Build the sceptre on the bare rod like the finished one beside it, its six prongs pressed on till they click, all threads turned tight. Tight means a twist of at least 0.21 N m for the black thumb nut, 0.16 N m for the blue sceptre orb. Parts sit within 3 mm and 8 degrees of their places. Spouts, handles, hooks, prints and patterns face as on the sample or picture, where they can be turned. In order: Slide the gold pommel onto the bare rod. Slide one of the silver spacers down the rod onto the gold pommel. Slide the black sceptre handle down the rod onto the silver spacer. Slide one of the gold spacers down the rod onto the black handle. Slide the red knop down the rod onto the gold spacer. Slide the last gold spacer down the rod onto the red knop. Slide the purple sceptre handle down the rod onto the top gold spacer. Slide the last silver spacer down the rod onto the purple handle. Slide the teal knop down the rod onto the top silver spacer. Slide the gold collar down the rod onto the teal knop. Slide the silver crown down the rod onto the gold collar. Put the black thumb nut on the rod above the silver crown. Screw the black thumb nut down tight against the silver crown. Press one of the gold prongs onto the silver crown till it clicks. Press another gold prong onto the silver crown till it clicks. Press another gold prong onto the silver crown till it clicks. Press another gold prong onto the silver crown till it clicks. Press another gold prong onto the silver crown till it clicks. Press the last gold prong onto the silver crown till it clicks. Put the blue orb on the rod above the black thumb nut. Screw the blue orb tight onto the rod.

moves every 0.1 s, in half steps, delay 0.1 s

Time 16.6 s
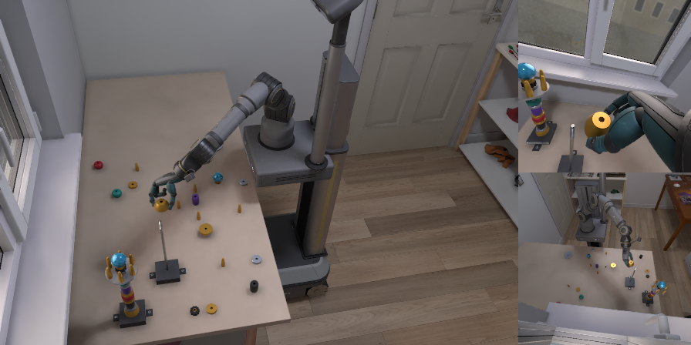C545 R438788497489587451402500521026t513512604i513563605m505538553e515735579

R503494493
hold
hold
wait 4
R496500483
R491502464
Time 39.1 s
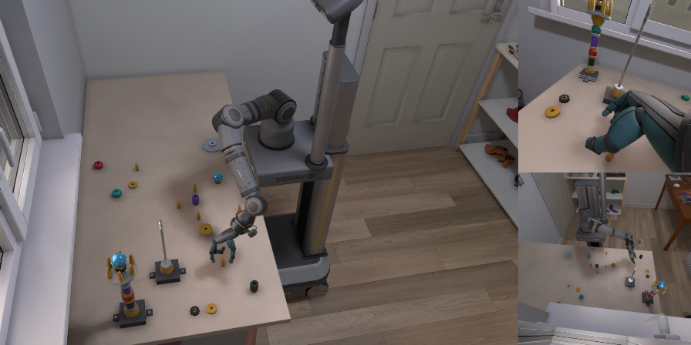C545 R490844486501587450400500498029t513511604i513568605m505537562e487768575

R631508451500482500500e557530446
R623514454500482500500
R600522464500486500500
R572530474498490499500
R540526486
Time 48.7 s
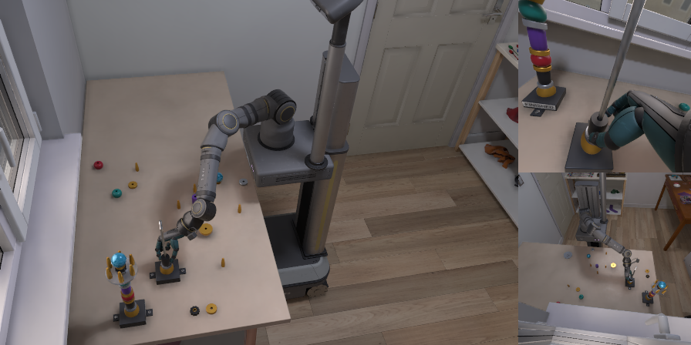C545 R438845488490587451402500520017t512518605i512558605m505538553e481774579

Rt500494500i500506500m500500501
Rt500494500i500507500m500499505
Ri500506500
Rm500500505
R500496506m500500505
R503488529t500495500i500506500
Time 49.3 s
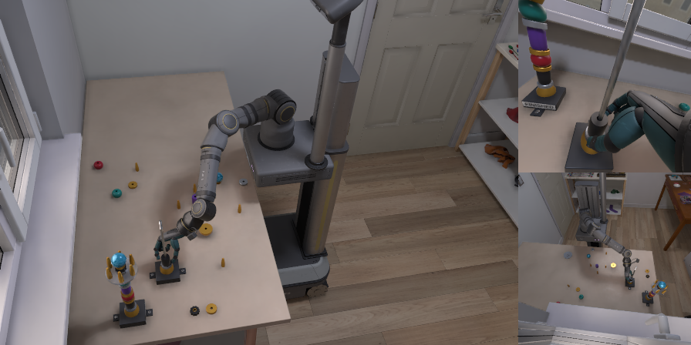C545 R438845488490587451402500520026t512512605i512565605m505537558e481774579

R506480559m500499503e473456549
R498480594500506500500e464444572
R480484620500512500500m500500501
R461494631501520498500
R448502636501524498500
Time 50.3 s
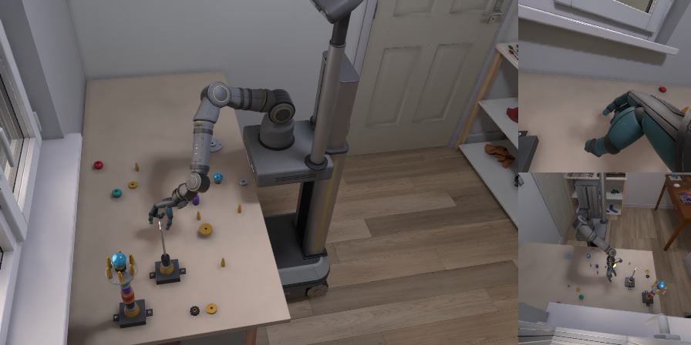C545 R426844525481586453408500539033t512508605i512571605m505537562e473759602

R431514629500530500500
R431514629502530501500
R429514629503530499500
R429516629500530500500
R429516629500530500500e493508553
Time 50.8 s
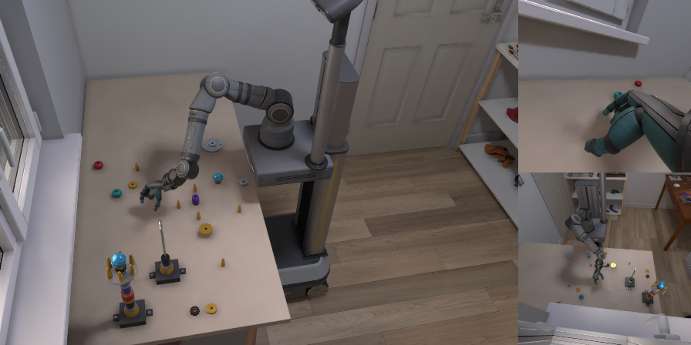C545 R411847553471587459418500558033t512508605i512571605m505537562e471757616

R429518629500530500500
R430520627500530500500
R431524623500528500500
R437528615500526500500
R449534591500522500500
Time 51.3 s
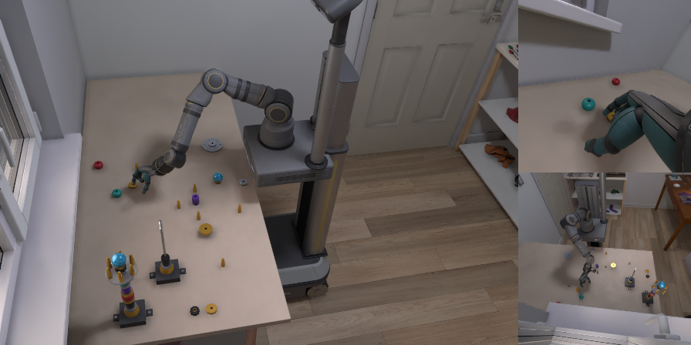C545 R398851578464586465431500573033t512508605i512571605m505537562e469760625

R464536565
R480528537500508500500
hold
hold
R499500502
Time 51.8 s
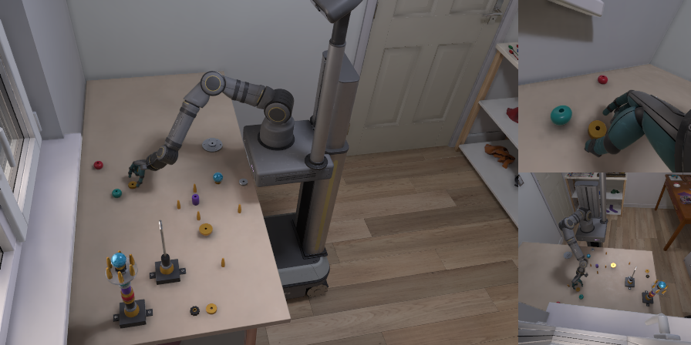C545 R392856588461586468438501578033t512508605i512571605m505537562e468764627

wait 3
R492514508
R486528514
R485542515
R489544511t501503500i501497500
R496532505t501505500i501495500
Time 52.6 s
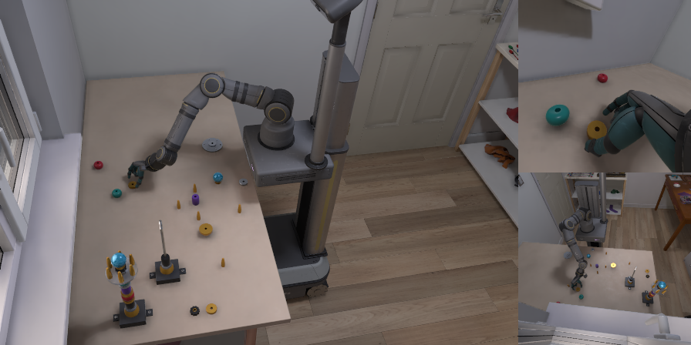C545 R390859590461586468438501578033t512508605i512571605m505537562e468767626

R497518501i500495500
R499506502t500504500i500495500
Rt500504500i500495500
Ri500495500
Rt500504500i500495500
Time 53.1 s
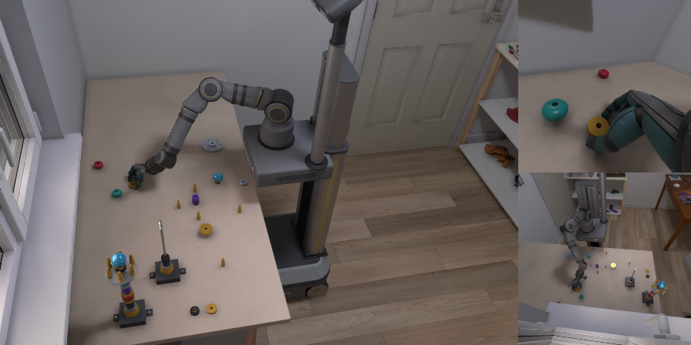C545 R390863590461586468438501578024t513513605i513564605m505537562e467770626

Rt500504500i500495500
Rt500504500i500495500
Rt499501500i500495500
Rt499504499i500496499
R502486496t500509498i501492498m500500498
R503458493500496500500t500513497i501488497m500500497
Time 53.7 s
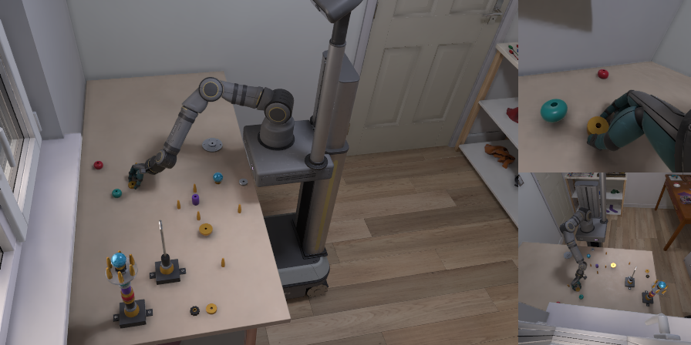C545 R390863591461586468438501578019t513516604i513560605m505537562e467770626

R510430480500486500500t501510498i501490498
R521414461500472500500t500505499i500494499m500500497
R531414441500460500500t500504499i500496499e525430517
R539420427500452500500m500500497
R543426418500448500500
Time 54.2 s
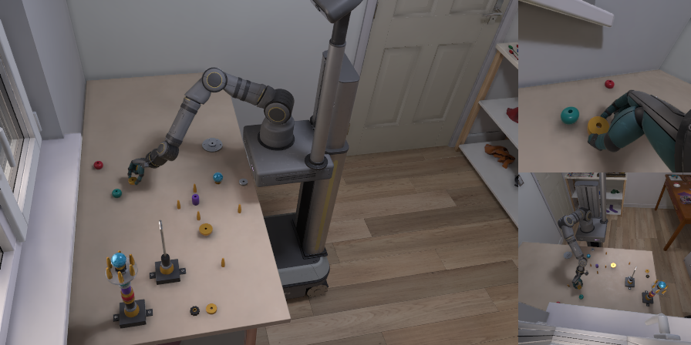C545 R393850584466586463427500569019t513516604i512560605m505537558e470761627

R547426409500446500500m500500498
R552424402500448500500
R555422395500452500500
R558422392500456500500t500505500
R559422390500462500500
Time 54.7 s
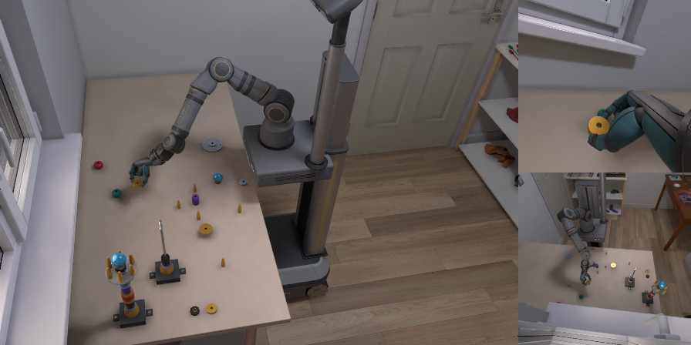C545 R403836565480587454408500540019t513516604i512560605m505537556e475749627

R560420388500468500500
R560422388500474500500
R560422386500480500500
R560422388498484499500
R560422386
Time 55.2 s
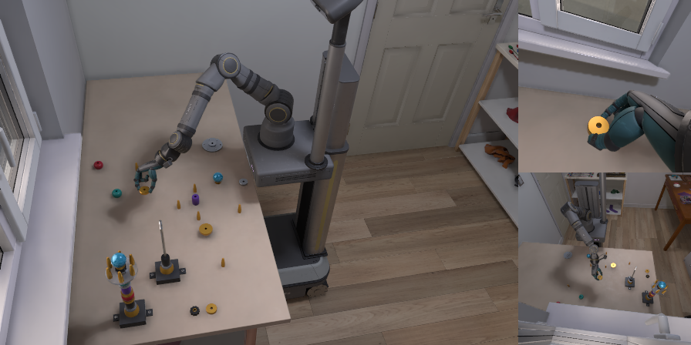C545 R415820541489587451402500521019t513516605i512560605m505537556e481740619

R560420386
R562422387501500498500e512496446
R562420387500506500500e512502440
R562422387500510500500e511508433
R562422387500512500500i501495499
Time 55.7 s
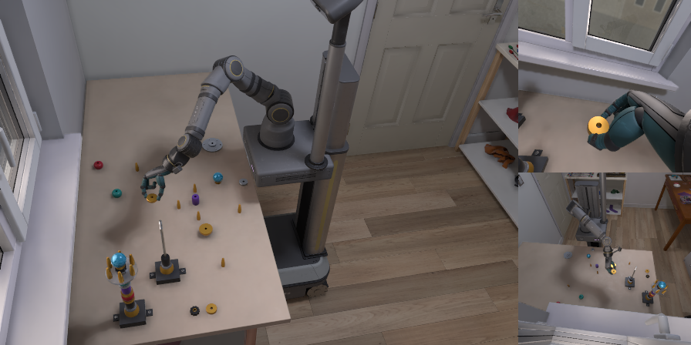C545 R427804519490587451402500521019t513516605i512560605m505537556e484739608

R563424390500514500500
R562426394500516500500t500506499i501494499
R555432404500516500500t500508499i501493499m500501499
R546444422498514499500t500509498i501492498m500501498
R531462446498510499500t501510498i501491498
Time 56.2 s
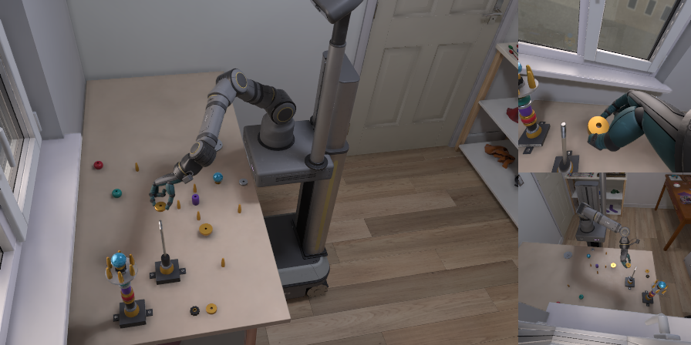C545 R438791498485587453405500530019t513517604i513559605m505538555e488743591

Rt501511498i501489498m500500498
R506490490t501509498i501491498
Rt501505499i501494499
Rt500504499i501496499m500500501
hold
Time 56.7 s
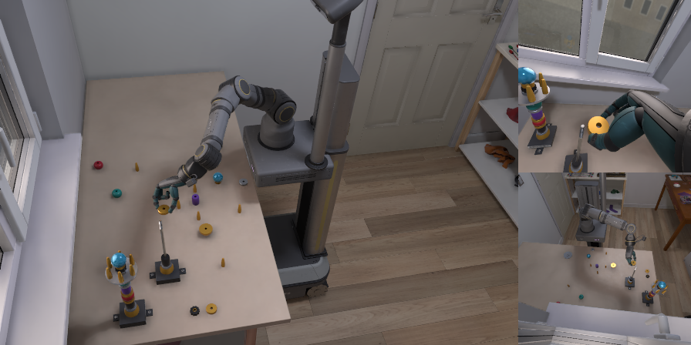C545 R440788495484586452405501533019t513516604i513559605m505538553e490744588

Rm500500502
hold
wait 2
R492498484
R488502467
R485512459
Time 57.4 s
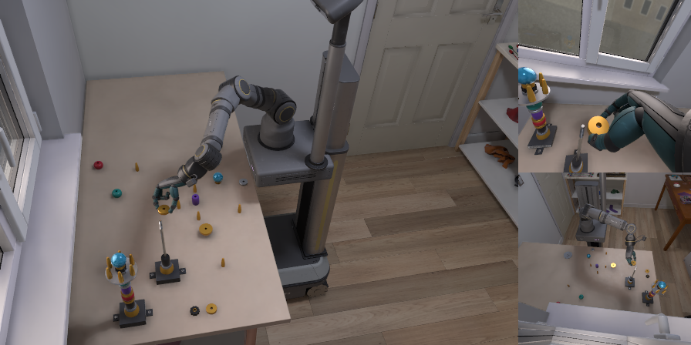C545 R440788494484586452405501532019t513516604i513560605m505538555e490746585

R486524466
R491528481t501506499i501494499
R495528491t500505500i500495500
R498520499
hold
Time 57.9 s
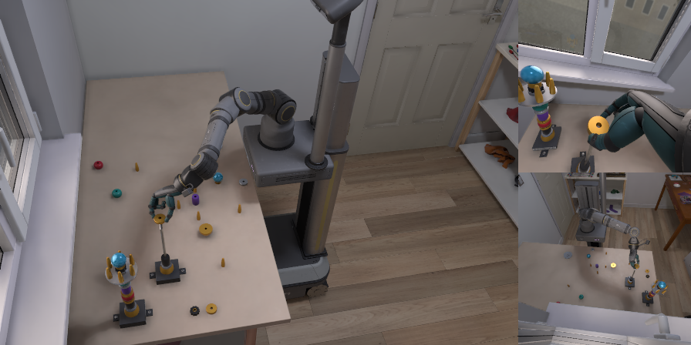C545 R438792488484586452405501533019t513516604i513560605m505538555e490751580

Rt501505499
hold
hold
R499520502
R499542502e488516497
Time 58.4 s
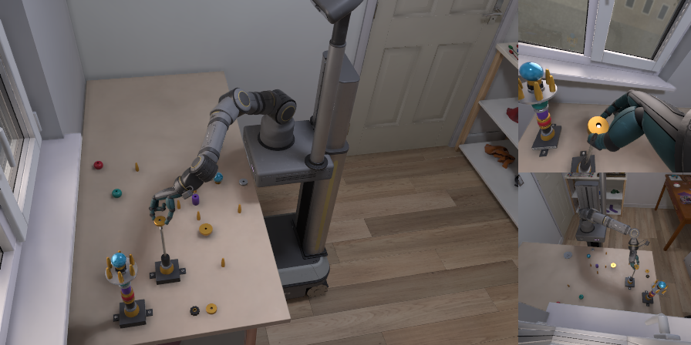C545 R438794488484586452405500533019t514516604i512560606m505538555e490751580

R499552502
R499546502
R499530502
R497518503
R497508503
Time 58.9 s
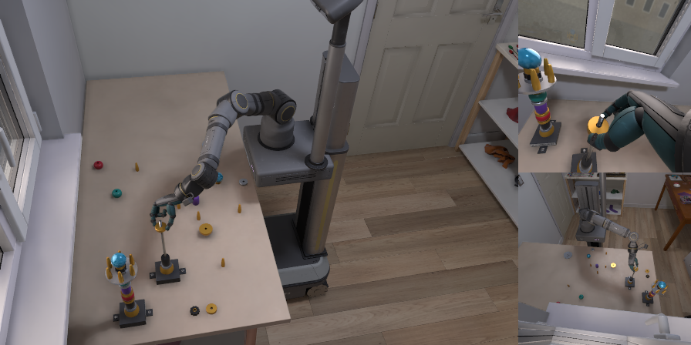C545 R438801488484586452405500533019t514516604i512560606m505538555e489754580

hold
hold
hold
R499526502
R500556500
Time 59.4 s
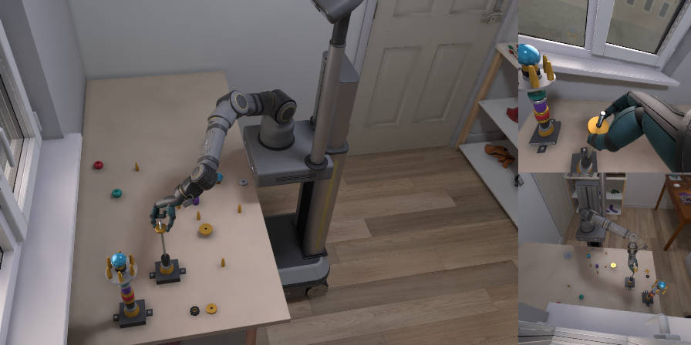C545 R437803488484586452405501533020t514516604i512559606m505538555e488754580

R500590500t499505500
R499610502
R499620502
R501622503e488556482
R499612502
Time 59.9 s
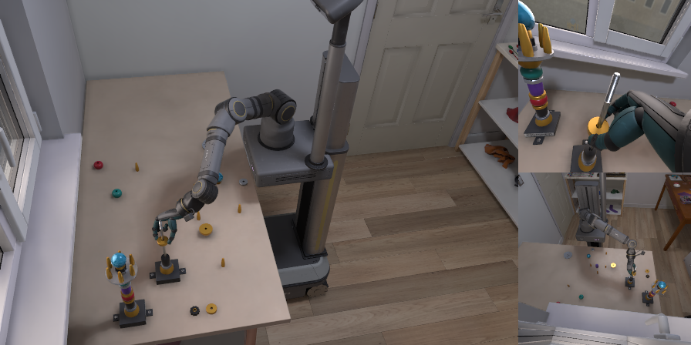C545 R438821488484586452405500533020t512516605i512559606m505538555e487759578

R501598503
R499576502
R501554503t501504499i501497499
Rt500501500i500499500
R498512504t500499500i500501500
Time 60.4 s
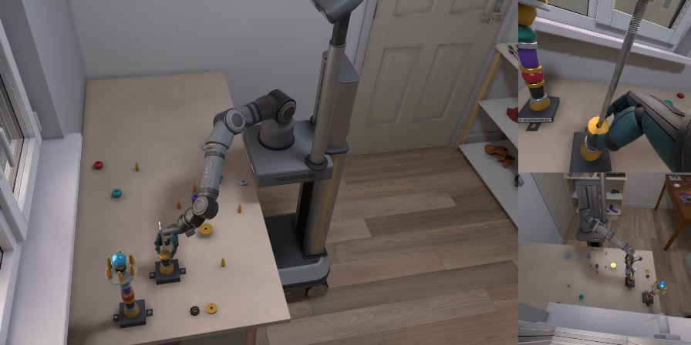C545 R438838488484586452405501533020t513516605i513560605m505538555e486769575

Rt500498500i500501500
R499500502t500498500i500502500
Rt500497500i500502500
Rt500495500i500507500m500500501
Rt500494500i500508500m500499504
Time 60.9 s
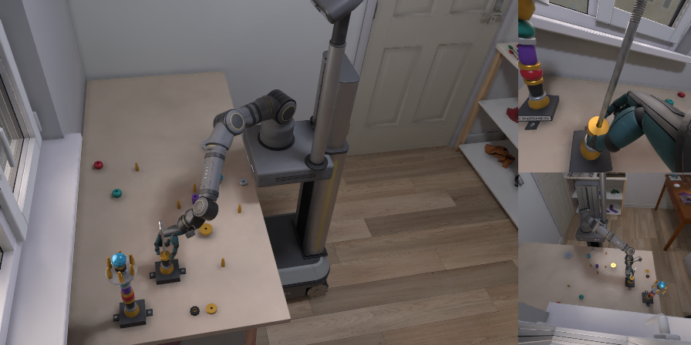C545 R438838488484586452405501533026t512512605i512564606m505538555e486769575

Rt500496500m500500505
Rt500499500m500500505
R500498504t500499500i500502500m500500504
R508488527t500497500i500503500
R515478558
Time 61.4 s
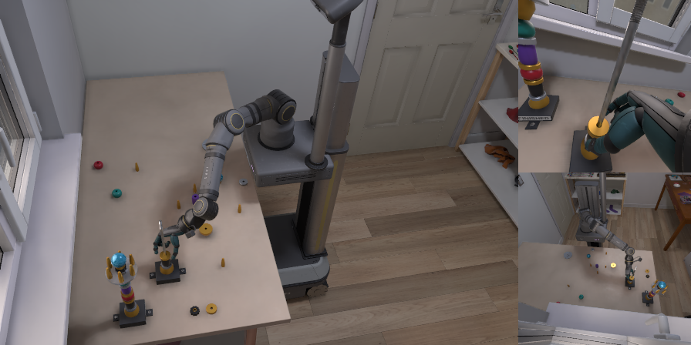C545 R438838489484586452405501532033t512508605i512571606m505537562e486768576

R501460591499504502500
R478448610497510501500
R445440611495516502500e477426581
R422440604495518502500
R420446584495518502500
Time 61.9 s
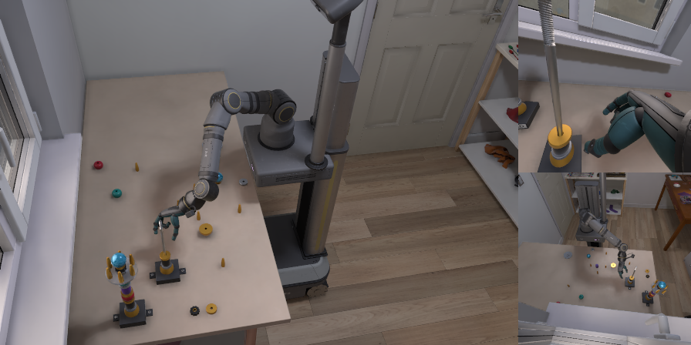C545 R435830505481585451407500537036t512506605i512572606m505537562e483755586

R430458564495514502500
R454472542497510501500
hold
hold
hold
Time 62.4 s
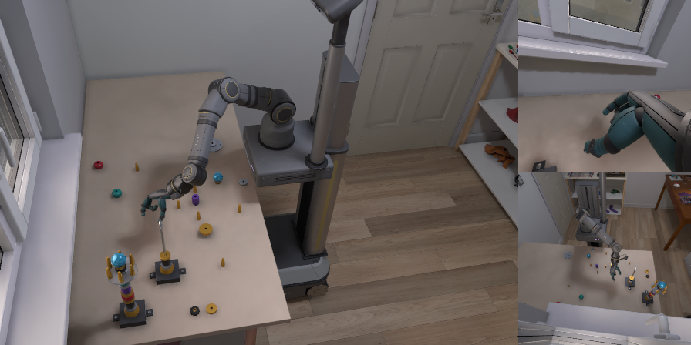C545 R424824515476584451410500544036t512506605i512572606m505537562e481750595

R497498501
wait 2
B501496500
B503485499
B505471498
B507463498
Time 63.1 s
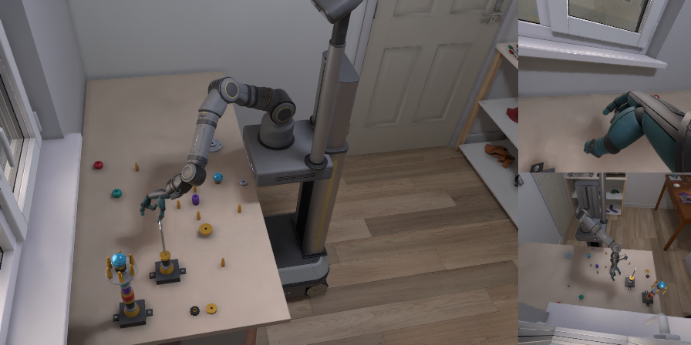C545 R423824516476584452410500544036t512506605i512572606m505537562e480750597

B506467498
B504482499
hold
hold
hold
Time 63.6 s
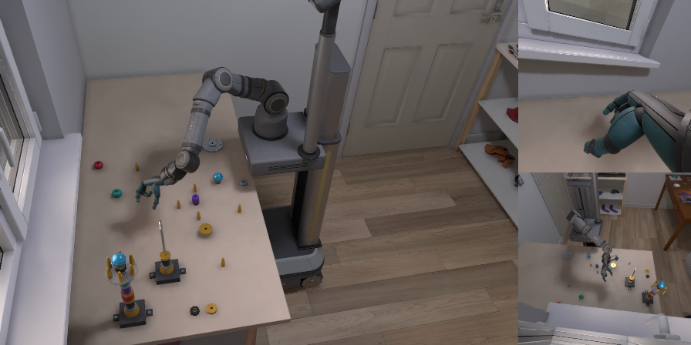C545 R417824529476584451411500545036t512506605i512572606m505537562e475750608

hold
hold
hold
R480506526497494501500
R460512555497488501500
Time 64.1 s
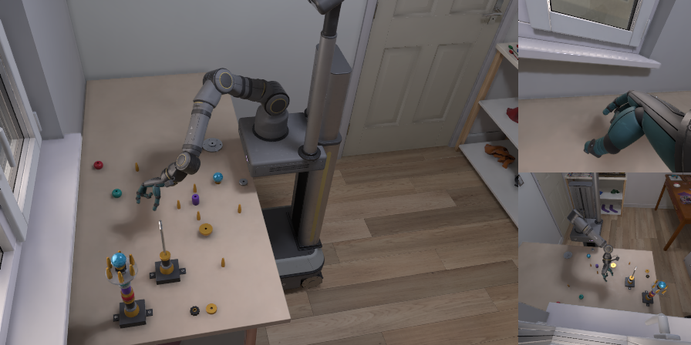C545 R418824529476584451411500545036t512506605i512572606m505537562e475750609

R434522590495482502500
R420526610493480501500
R413532620492480503500
R409532625492482503500
R408534626492486503500e473520586
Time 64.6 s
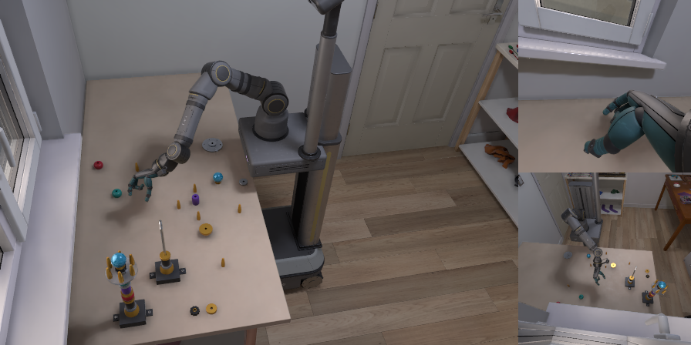C545 R405828546480582446406500534036t512506605i512572606m505537562e472748622

R410534627491492501500e467538599
R408534626491498501500e464556606
R409532625490504502500e469568606
R409532625492512503500e476570594
R409532625491520505500e484566576
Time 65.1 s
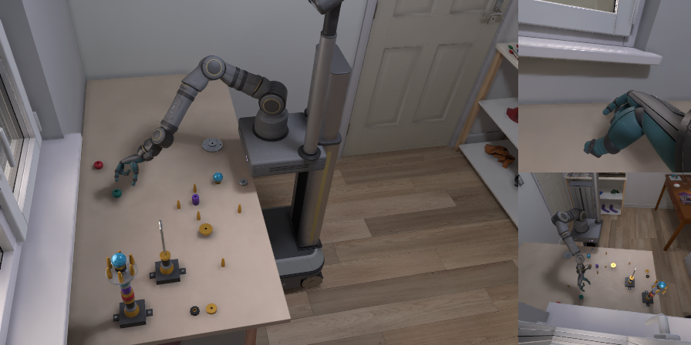C545 R389834567482579441405501530036t512506605i512572606m505537562e467754637

R411532625491530505500e488558554
R412534624491536505500e489564543
R416534619492544503500e490568535
R422534610492550503500e490566520
R430532601494552504500
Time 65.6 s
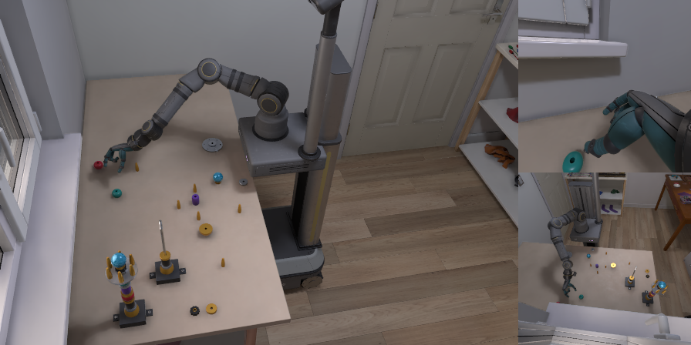C545 R370841593467574442413500550036t512506605i512572606m505537562e463770650

R436532590496554505500
R443532580496554505500
R449534570498552506500
R460538555498542504500
R472540540499532502500
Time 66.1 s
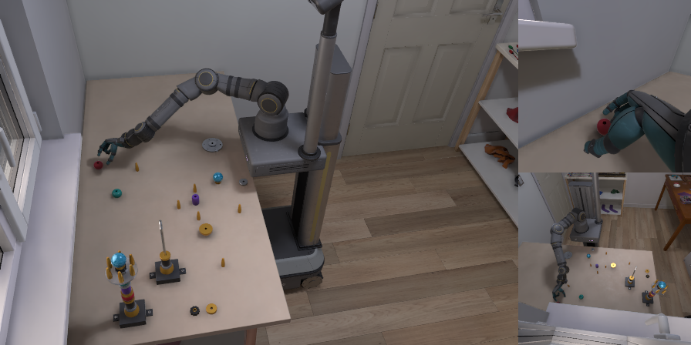C545 R358847609448572453434500575036t512506605i512572606m505537562e462778647

R483530525499520502500
R493518512
hold
hold
hold
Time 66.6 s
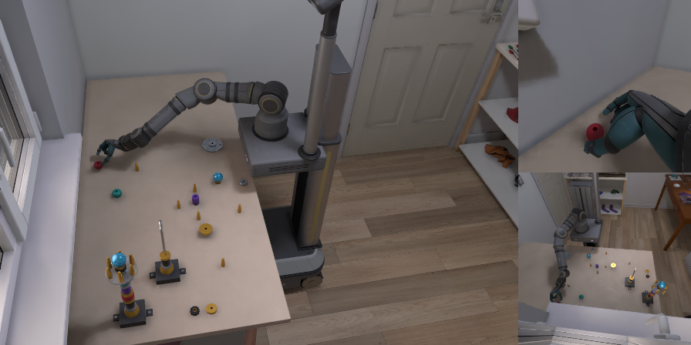C545 R354852615441571461445500584036t512506605i512572606m505537562e461785643

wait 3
R487518501
R475536503
R473556502500498500500
R480558502t500502500i500499500
R491544501t500504500i500497500
